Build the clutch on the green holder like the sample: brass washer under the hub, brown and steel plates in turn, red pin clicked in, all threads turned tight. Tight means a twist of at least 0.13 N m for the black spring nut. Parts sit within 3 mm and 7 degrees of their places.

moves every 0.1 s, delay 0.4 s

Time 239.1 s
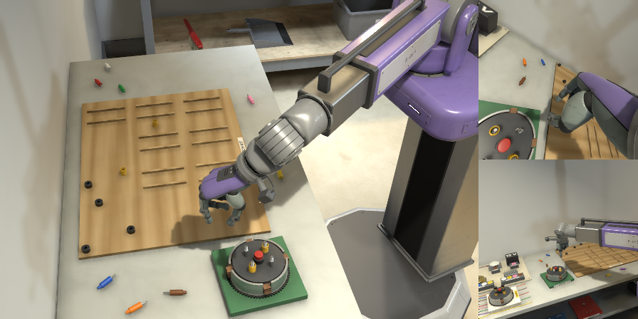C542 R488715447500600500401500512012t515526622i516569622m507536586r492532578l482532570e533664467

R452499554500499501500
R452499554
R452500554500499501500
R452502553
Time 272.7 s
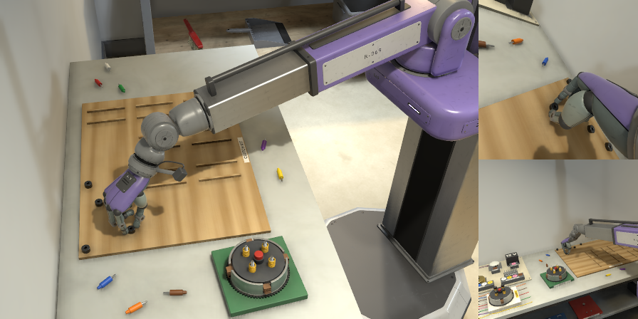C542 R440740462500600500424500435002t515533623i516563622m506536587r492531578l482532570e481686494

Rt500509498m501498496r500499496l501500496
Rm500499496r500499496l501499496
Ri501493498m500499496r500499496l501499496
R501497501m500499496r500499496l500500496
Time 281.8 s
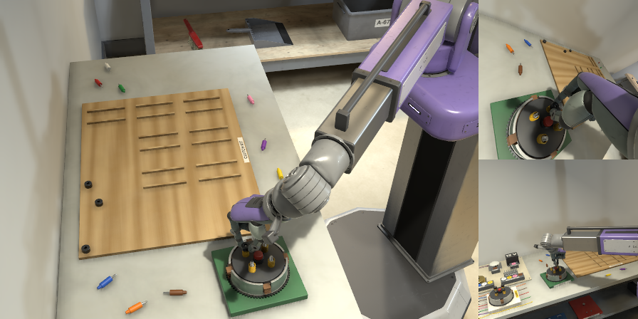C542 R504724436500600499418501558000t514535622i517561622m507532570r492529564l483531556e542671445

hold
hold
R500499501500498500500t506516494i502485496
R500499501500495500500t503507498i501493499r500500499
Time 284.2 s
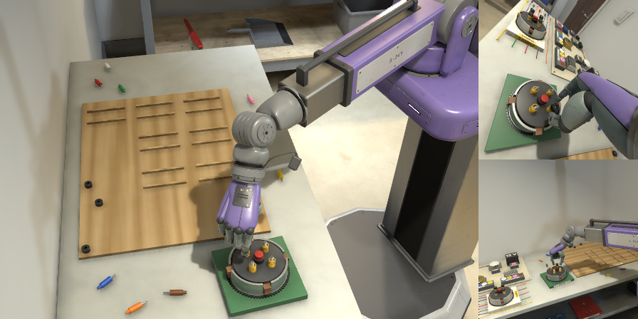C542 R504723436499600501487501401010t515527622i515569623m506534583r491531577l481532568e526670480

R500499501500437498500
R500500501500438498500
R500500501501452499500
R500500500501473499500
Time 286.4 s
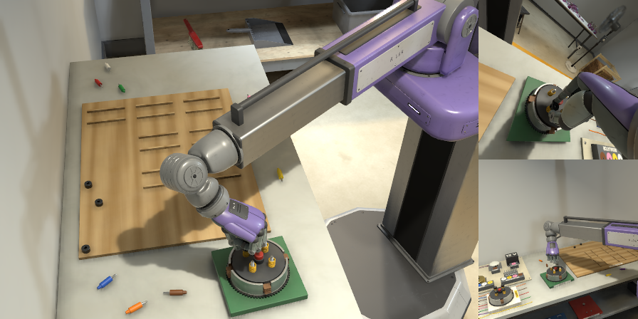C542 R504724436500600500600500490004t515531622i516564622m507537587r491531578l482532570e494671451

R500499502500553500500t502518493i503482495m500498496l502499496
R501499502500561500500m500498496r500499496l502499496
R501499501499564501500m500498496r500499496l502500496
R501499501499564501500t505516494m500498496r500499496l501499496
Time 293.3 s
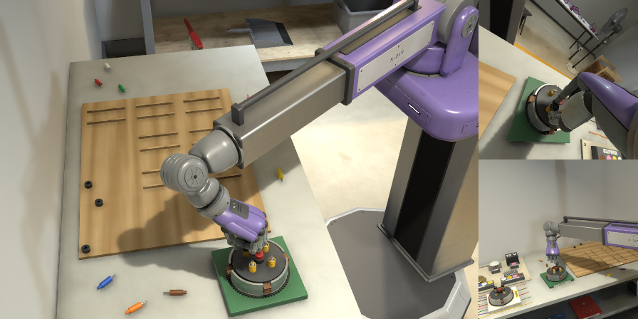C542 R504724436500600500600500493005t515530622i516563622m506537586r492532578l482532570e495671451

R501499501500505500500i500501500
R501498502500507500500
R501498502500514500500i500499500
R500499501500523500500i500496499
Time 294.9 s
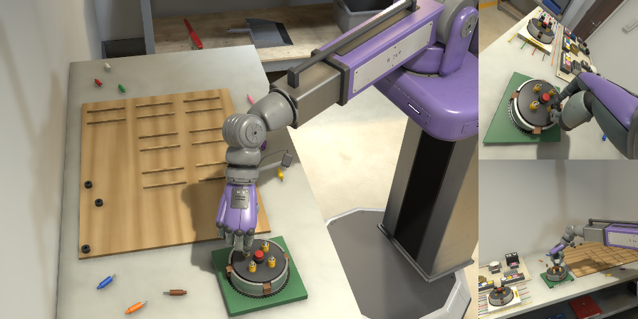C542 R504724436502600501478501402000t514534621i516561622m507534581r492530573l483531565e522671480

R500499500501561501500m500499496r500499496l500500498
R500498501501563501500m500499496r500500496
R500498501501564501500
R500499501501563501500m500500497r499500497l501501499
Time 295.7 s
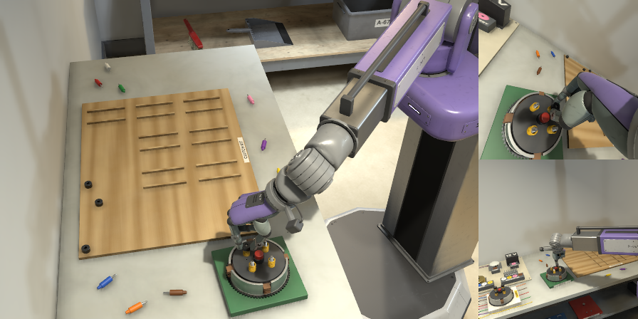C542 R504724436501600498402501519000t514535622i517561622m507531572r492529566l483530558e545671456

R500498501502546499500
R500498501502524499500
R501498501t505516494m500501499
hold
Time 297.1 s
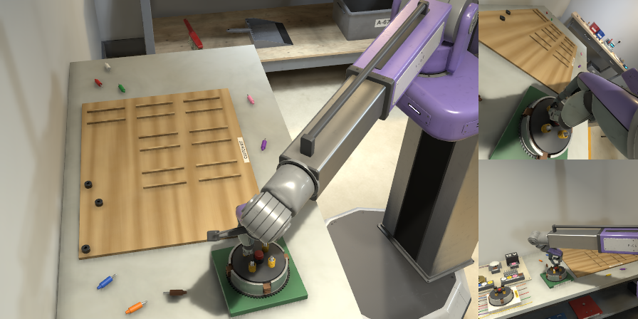C542 R504724436500600500489500599000t517535622i517561622m507533570r492529564l483531557e525672429

R501496501499447500500t500499500i500500501r501500500
R501497502500438500500t500496500i500502500
R500498502500436501500t499493500i499505500m500500505r500500503l500499504
R501499501499436501500m500501505r499499505l500500508
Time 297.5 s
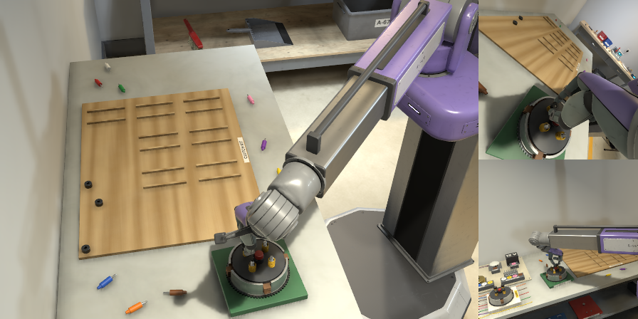C542 R504724436500600500478500597000t517534622i516563622m507533570r492529565l483531557e529671431

R501499501499436500500i499502500m500502511r499502508l500501506
R501499502499436500500m500501506r499502507l500502509
R500499502498436500500m500500507r500501504
R500499502498438500500t499500500m500501506r500501503l500501506
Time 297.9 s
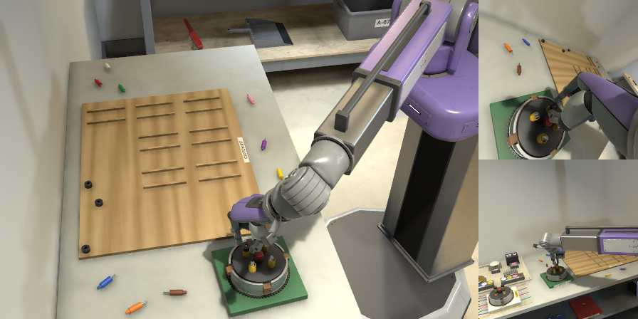C542 R504723436501600501414501550004t516530622i516566623m507533571r493529566l483530557e543670446

R499498502498440500500r500501503l500501502
R499498501498440500500l500501502
R499498501498440500500m499502502l500501502
R499499501498438499500
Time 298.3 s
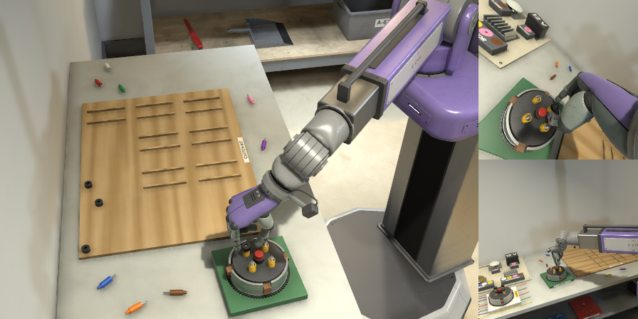C542 R504723436501600501406502467010t516527622i515568623m507534580r492530575l482531567e544670468

R499499501499437499500
R499498501499436498500
R500498501499435498500m500500501
R499498501499435498500
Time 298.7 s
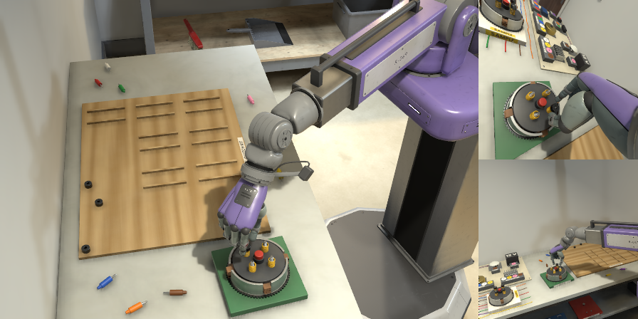C542 R504723436500600502459501409010t515526622i515568623m507535585r492531578l482532570e531670479

R499499501500436498500
R500500501501435499500
R500501501501436499500
R500500501501453498500
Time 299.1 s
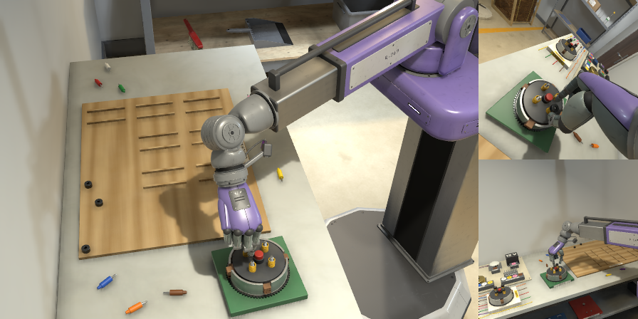C542 R504723436499600501532501405011t515526622i515568623m506536586r492531578l482532570e509670475

R500499501501476498500
hold
hold
hold
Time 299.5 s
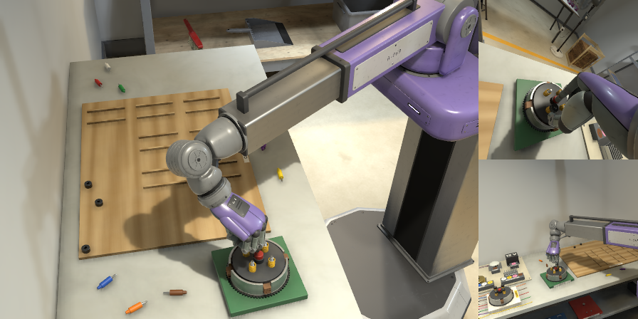C542 R504723436498600500596502473011t515526622i515568623m506536587r492531578l482532570e496671456

hold
R501499501500501500500
Rt500504501i500497500
Rt500504500i500496499
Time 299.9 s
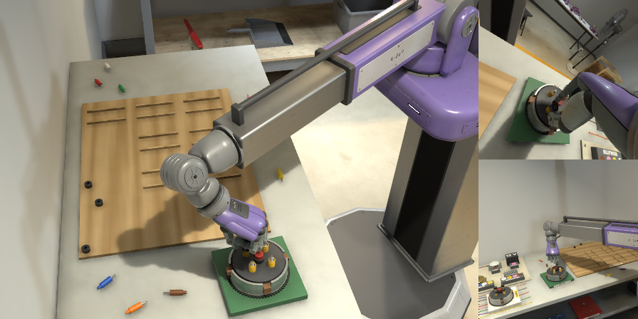C542 R504723436500600500600500494011t515526622i515568623m506536587r492531578l482532570e495671451

R500499502499501500500t500505500i500496499
Rt500505500
R500499502500501500500i500502501
R501499501500501500500t500499500
R501499501500502500500i500501500
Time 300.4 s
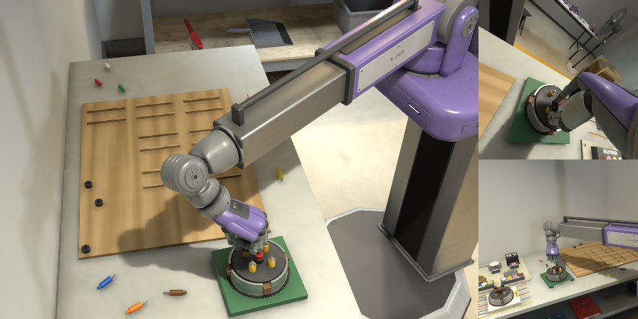C542 R504723436500600501600500493007t515529622i515566623m506536587r492531578l482532570e495671451

R501499501500505500500i500497499
R500499501500508500500i500497500
R500499501500514500500i500501501
R500499502500523500500
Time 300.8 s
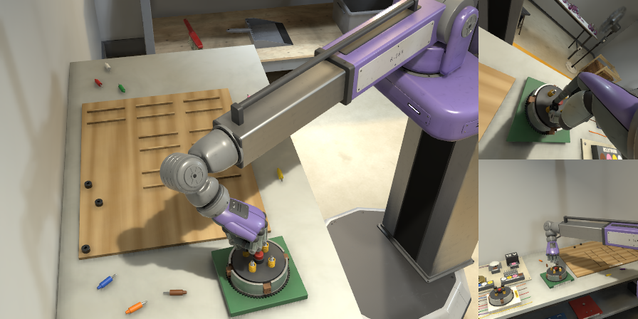C542 R504723436500600500600500492004t515531623i515565623m506536587r492531578l482532570e495671451

R500499502500539501500i500498500
R501499502499553501500i500496500
R501500501499561501500i500495499
R501500502499563500500i501495499
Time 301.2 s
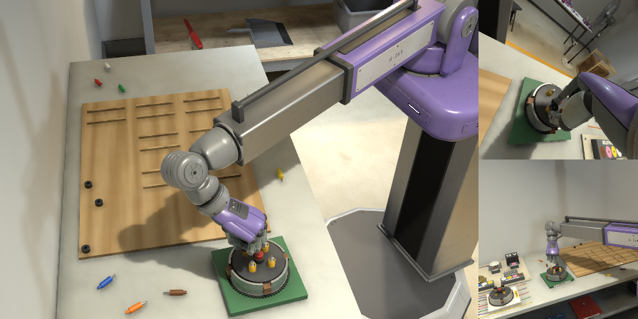C542 R504724435500600501598500481005t514530622i516564622m506536587r492531578l482532570e495671454

R500499502499563500500t501502500i500499500
R500499502499563501500t501509498i501494499m500499498r500500498l501500499
R500499501500563501500t502515495i502487496m501498496r500499496l501499496
R501499502500563502500t502518493i503482494m501498496l502499496
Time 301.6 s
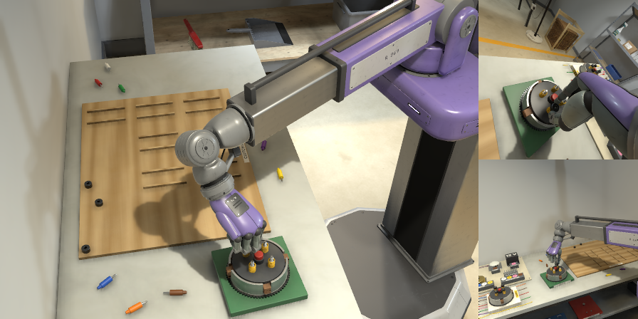C542 R504724436500600501568501426004t514530622i516561622m506536587r492531578l482532570e502671469

R501499501500561502500m500498496r500499496l502499496
R501498501499559502500i503482494m500498496r500499496l502499496
R501498501500559502500m500498496r500499496l501499496
R501499501500560501500t504516494m500499496r500499496l501499496
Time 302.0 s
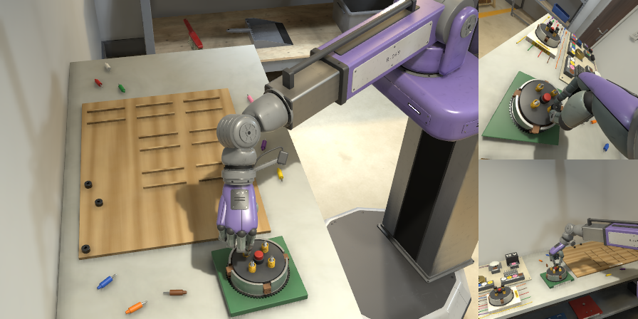C542 R504724436501600501489501401000t514533622i516560622m506535585r492531577l482532569e522671480

R500499501501561501500m500499496r500499496l500500497
R499499502501562501500t503514495i501482494m500499496r500499496l500500497
R500498502502563501500m500499496r500499496
R501498502502564501500i502483494m500499496r500499496l500500498
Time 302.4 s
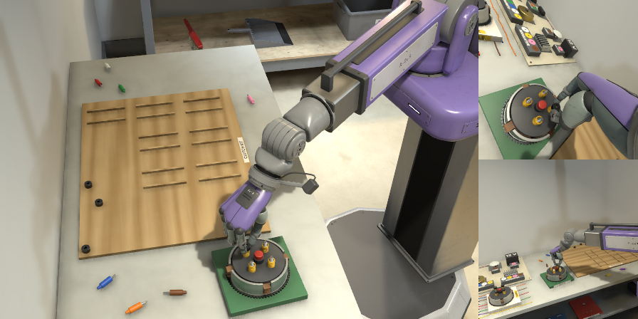C542 R504724436502600500420501440000t513534621i517560622m507533580r492530573l484530563e540671475

R501499502502564501500
R502499502501564500500t501513495i503482494m500500497r500500497l500501499
R502499501501564499500
R502499501501563499500
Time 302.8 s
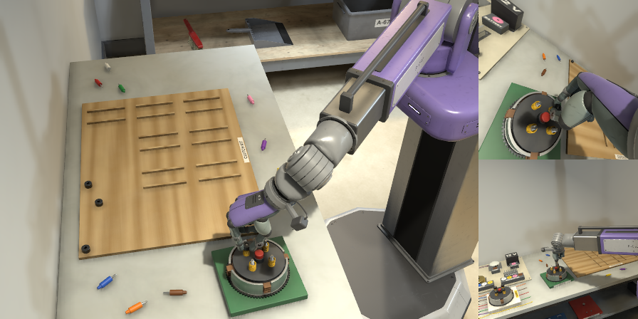C542 R504724436501600499402501518000t516536621i516560622m507532575r492528568l483530559e545671456

R502499501501546499500m500501498r500501498l501500500
R503499500501523499500
hold
R503499500
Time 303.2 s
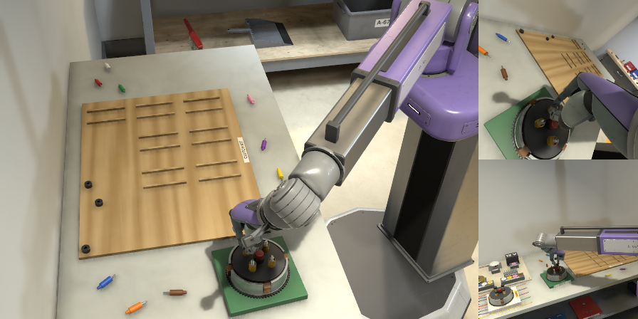C542 R503724436499600499450501586000t517536621i516560622m507531572r492528566l483531557e535671436

hold
R500499501500500500500t498513495r499500498
hold
R501499501i503481494
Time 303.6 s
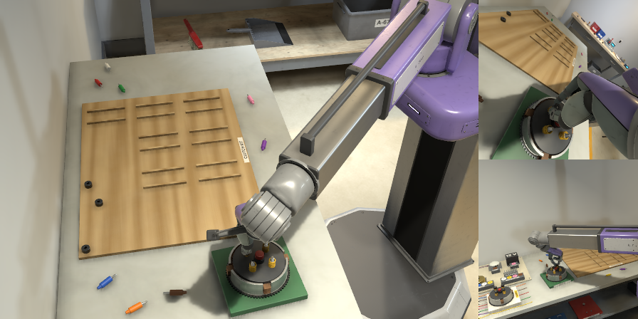C542 R503724436499600500489500599000t517536621i516560622m507532570r492529565l483531556e525672430

hold
R500499502500500500500
R500499501
hold
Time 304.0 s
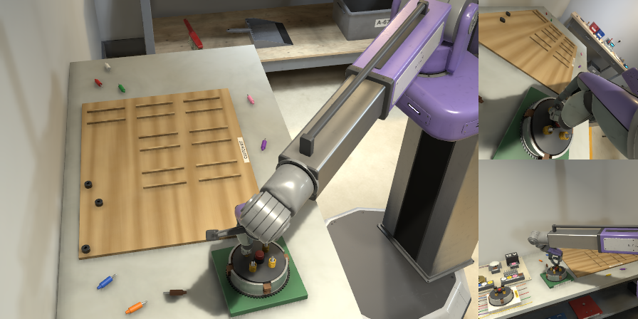C542 R503724436498600500490499599000t516536621i516559622m507532570r492529564l483531556e525672429

Rt500516494i502485495
Rt500513495i502487496
R503499500499497499500t500506498i501495498r500500499
R504500500499495498500t500499500i500501500r501500500l501500500
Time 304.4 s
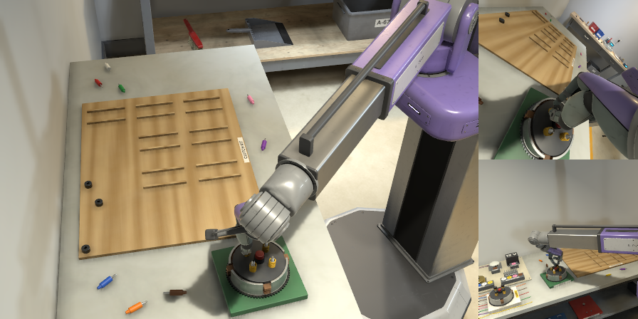C542 R503724436498600501490499600000t515534621i517556621m507532570r492529564l483531556e525672429

R504499500500488498500r499500500l499500500
R503498500500479498500t499499500i500499500r499500500l499500500
R503497500499463499500t499499500i500499500l500500501
R502496501499448500500t500498500i500499500l501500500
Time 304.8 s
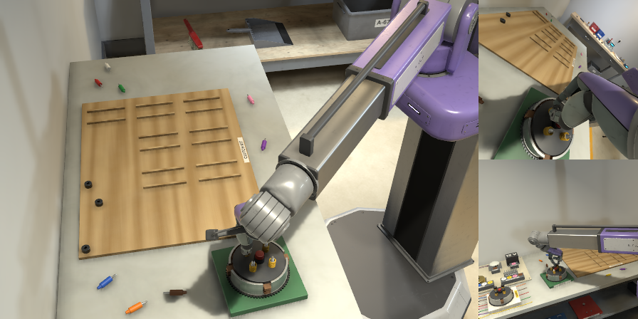C542 R503724436498600500489500599000t515534621i516558621m507532570r492529564l483531556e525672429

R502496501500439500500t499494500i499503501m500500503r500500503l501500502
R501497501500435500500t500492500i499508501m500501507r500501507l501499506
R501498500500434500500t500494500i499508501m500500509r500501505l500500506
R501499501499434501500t500498500m500502510l499501510
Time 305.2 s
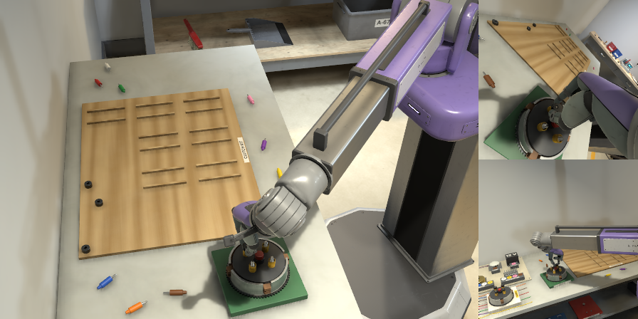C542 R504723436500600500455500590000t515532622i516562622m507532570r492528565l482531556e531671432

R501499502499435501500t500501500i500501500m500502506r500501503
R500498502499435500500i500499500m500503506r500501503l500501505
R500498502499437500500m500501503r500501503l501502505
R499498501498439501500m499501503r500501503l501501502
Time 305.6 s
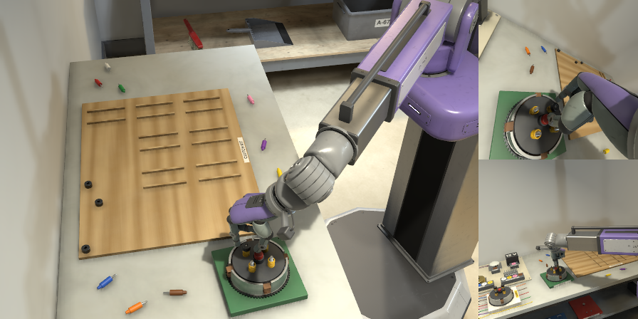C542 R504723436501600501403501525011t515525622i515569623m507533578r492529571l483530562e544670450

R499498501498439501500m499501502r500501503l500501502
R499498501498439500500m500501502l500501502
R499498501498438500500
R499498501498436500500
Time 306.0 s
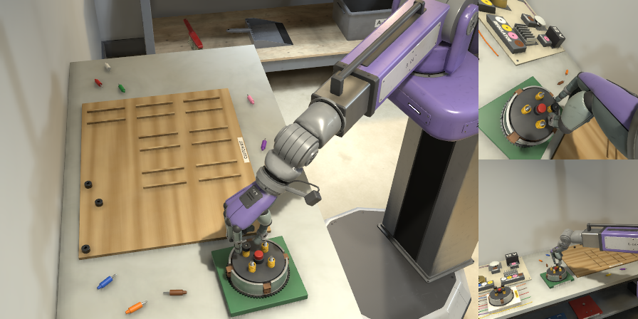C542 R504723436501600502417502444011t515526622i515569623m507535585r492531575l482532569e542670471

R499498501499435500500
R498498501499434499500
R499498500499434499500
R499498501499434499500
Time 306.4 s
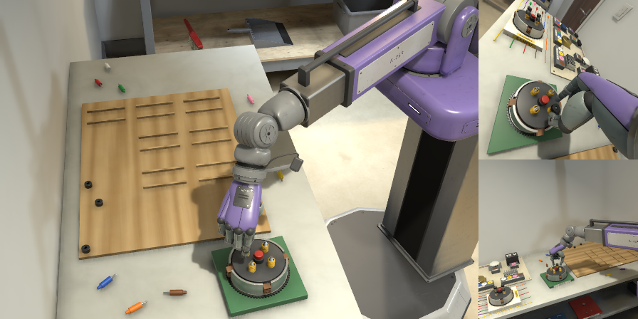C542 R504723436500600502473502404012t515526622i515569623m506536586r492532578l482532570e527670480

R500499500500435499500
R499500501500437499500
R499500500500450499500
R500500500500471499500
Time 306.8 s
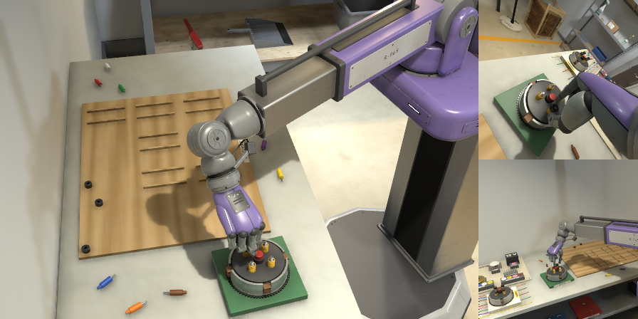C542 R504723436499600501556501417012t515526622i515569623m507536587r492532578l482533571e506671472

R500499501500488499500
hold
R500499501500499500500
hold
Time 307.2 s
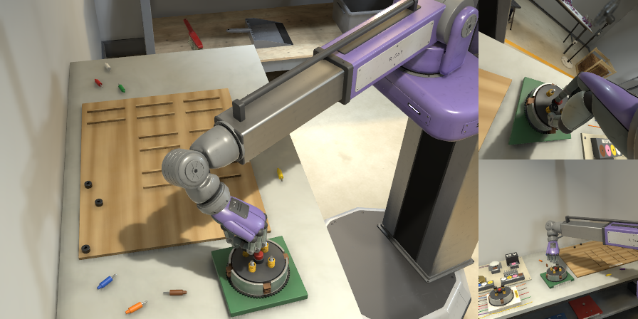C542 R504723436499600500599501488012t515526622i515569623m507536587r492532578l482533571e495671454

hold
hold
Rt500501500i500496499
Rt500504500i501493499
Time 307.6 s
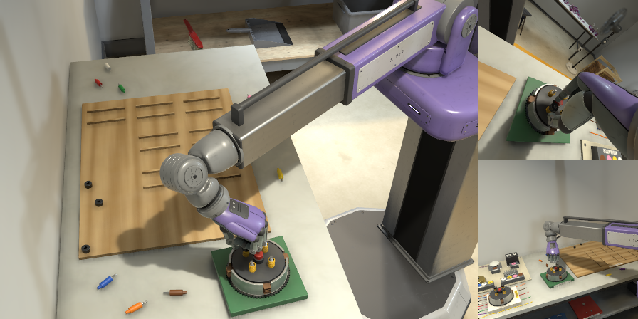C542 R504724436500600500600500493012t515526622i515569623m507536587r492532578l482533571e495671451

Ri501495499
R500499502500501500500t500504500i500500501
Rt500504500
R500499502499501500500
R501499501499502500500t500504500i500497499
R501499501500503500500t500499500i501496499
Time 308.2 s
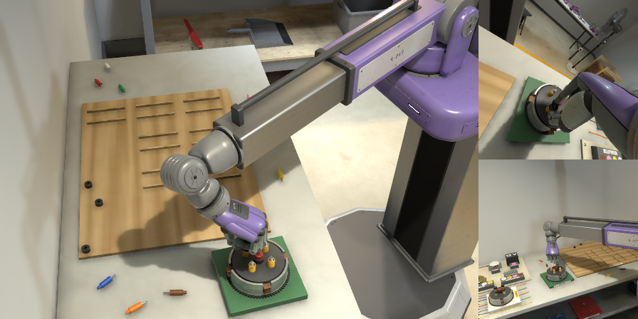C542 R504724436500600500600500493006t515529622i516563622m507536587r492532578l482533571e495671451

R501499501500505500500i500498500
R500499501500507500500i500503501
R500498502500514500500i500502501
R501498502500523500500i500499500
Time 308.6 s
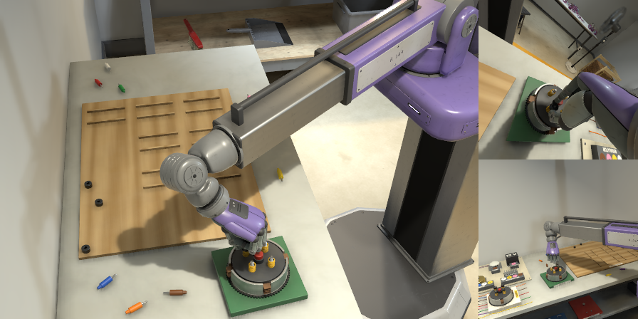C542 R504724436500600500600500491004t515532622i515564623m507536587r492532578l482533571e495672451

R501499502499539500500i500496499
R500500502499553501500i500495499
R500500502500561500500
R501499502500563500500t500504499i500501500l501500500
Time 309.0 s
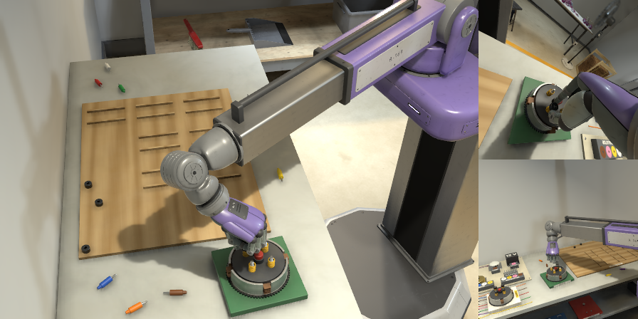C542 R504724436500600500598500481004t515531622i516564622m507536587r492532578l482533571e495672454

R501499501499564501500t501511497i501495499m500499497r500499497l501499497
R501499502499564502500t502517494i502488497m500498496r500499496l502499496
R501499501499564501500t503517494i502487496m500498496r500499496
R501499501499563501500t503518493i502485495m500498496r500499496l502499496
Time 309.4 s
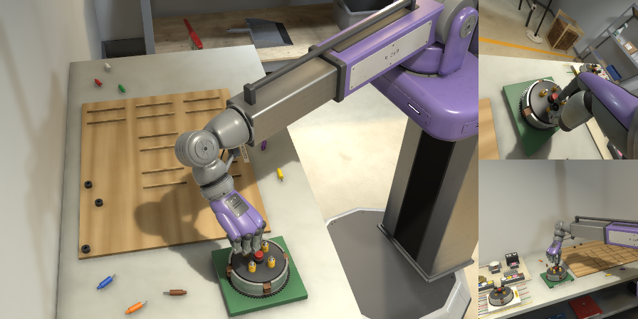C542 R504724436500600501575501434004t515530622i516561622m507536587r492532578l482533571e502672469

R501498501500561501500t503518494i502484495m500498496r500499496l501499496
R501498501500559502500m500499496r500499496l501499496
R501498500500559502500t504517494m500499496r500499496l501499496
R501499500500559502500i503483495m500499496r500499496l501500496
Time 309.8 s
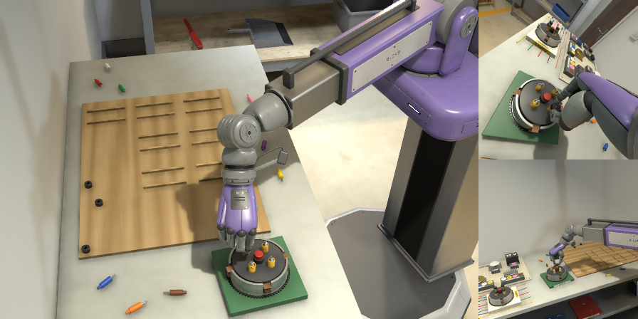C542 R504724436501600501489501401000t514534621i516560622m507535583r492531575l483531567e522671480

R500499500501561501500m500499496r500499496
R500498500501563501500m500499496r500499496
R500498500501564501500m500499496r500500496l500501498
R500498500501564501500
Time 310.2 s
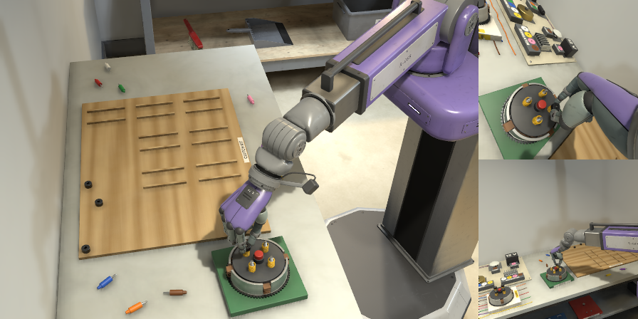C542 R504724436501600500420501440000t513535621i516561622m507533578r492529571l483530562e540671475

R500499500502564501500t505516494m500500497r499500497
R500498500502564500500
R501498500501563500500
R500498500501563499500
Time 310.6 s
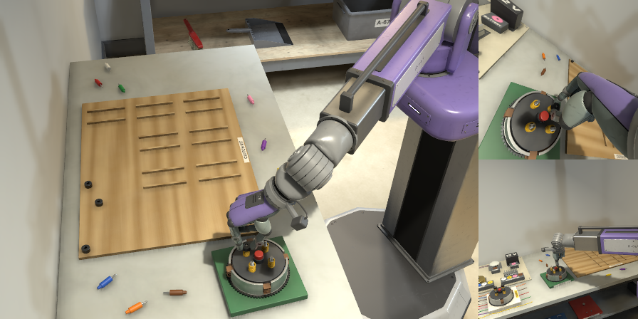C542 R504724436501600499402501518000t513535621i517561622m507532573r492528567l483530558e545671456

R500498500501547499500
R500498500501524499500
R501498501
hold
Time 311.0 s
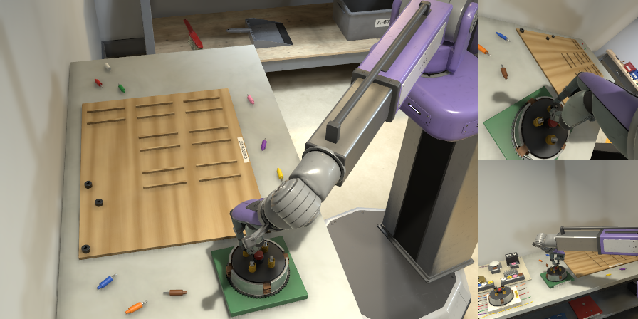C542 R504724436500600499449501586000t515535621i517561622m507532571r492528565l483531557e535672436

hold
R500498501500498499500t502510497i501488497m500501499
R500498501500495500500t500502499i500497499m500501500r500500499
R500497501500487500500t500499500i500501500m500500501r501500500
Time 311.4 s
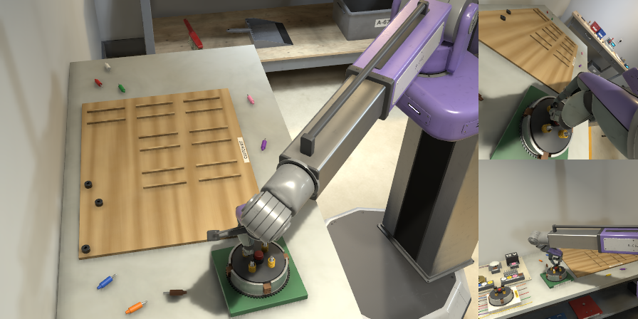C542 R504724436499600500489500599000t515535621i517561622m507532571r492528565l483531557e525672430

R501496501500477500500m500499501r499500500
R501496501500461500500i500501500r499500500
R501496501500447500500t500499500i500501500
R501497501500438501500t500496500i500503501
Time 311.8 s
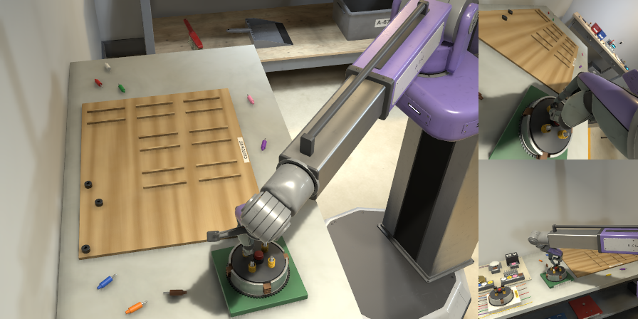C542 R504724436500600500486500599000t515534622i516562622m507532570r492528565l483531557e525672430

R501498502499436501500t500492500i500506501m500502505r500500503l500499504
R501499502499435500500i499505500m500501506r500501506l500500504
R500499502499436500500t500496500i499502500m500503512l500501509
R500499502499435501500l500501505
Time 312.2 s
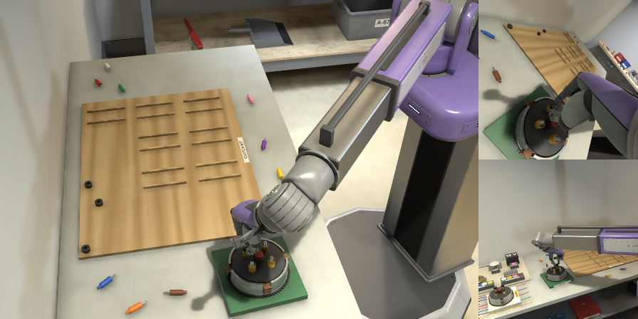C542 R504723436501600500443500582000t516533622i516564623m507531571r491528565l483531557e536671436

R501499502498435501500r500501503l500500506
R500499502498438500500m500501503r500501503l500500505
R499498502498440500500m499501503r500501503
R499499501499440500500m499502503r500501503
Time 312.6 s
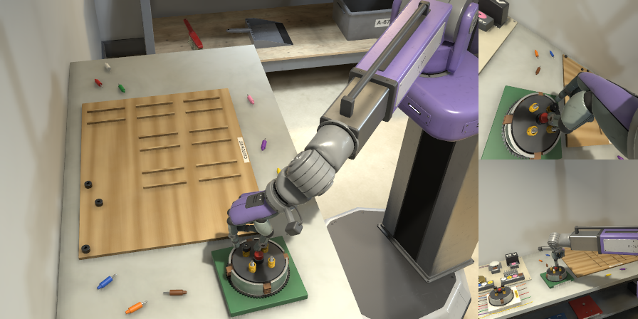C542 R504723436501600501400501510010t515526622i516569623m507533578r492529571l483531562e545670457

R499498501498440500500r500501502l500501502
R499499501498439499500
R499498501499436499500l500501502
R500499501499436499500
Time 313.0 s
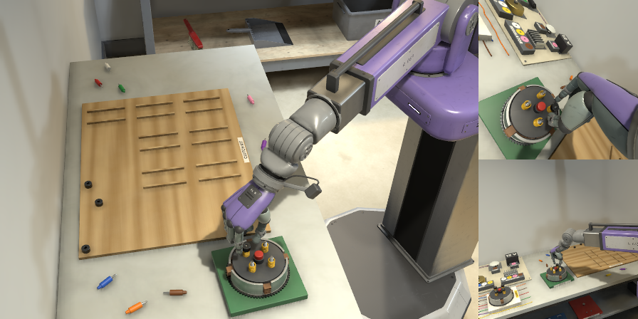C542 R504723436500600502427501432011t515526622i515569623m507535585r492531575l482531568e539670475

R500498501499435498500
R499498501500435498500
R499498501500435498500
R500500501500435499500
